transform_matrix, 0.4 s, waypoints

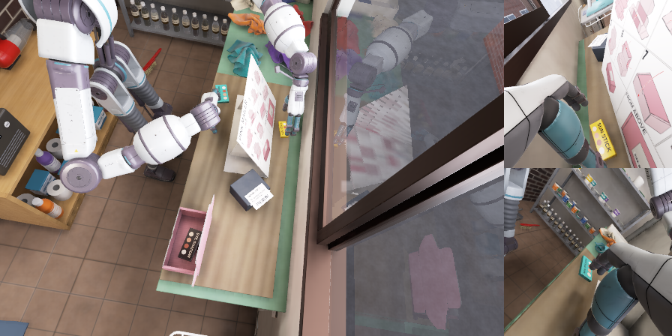R 425 -150 923, 19 21 -96, -20 97 17, 119, tips 21 -18 150, 30 134 152, 5 134 152. L 742 -105 916, -5 -2 -100, -24 97 0, 109, tips 21 7 153, 29 -123 155, 6 -123 154. Base. Camera 587 -882 1949, 3 44 -90, 98 15 11
right matrix: -0.962 -0.196 0.189 0.425 -0.155 0.965 0.210 -0.150 -0.223 0.173 -0.959 0.923; gripper: 0.119; thumb: 0.021 -0.018 0.150; index: 0.030 0.134 0.152; middle: 0.005 0.134 0.152
left matrix: -0.970 -0.237 -0.053 0.742 -0.236 0.972 -0.017 -0.105 0.056 -0.004 -0.998 0.916; gripper: 0.109; thumb: 0.021 0.007 0.153; index: 0.029 -0.123 0.155; middle: 0.006 -0.123 0.154
base: 0.000 0.000 0.000

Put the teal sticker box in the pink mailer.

right matrix: -0.906 -0.290 0.308 0.418 -0.262 0.956 0.129 0.012 -0.332 0.036 -0.943 0.914; index: 0.030 0.134 0.151
left matrix: -0.970 -0.237 -0.053 0.742 -0.236 0.971 -0.017 -0.106 0.056 -0.004 -0.998 0.916; index: 0.029 -0.122 0.155
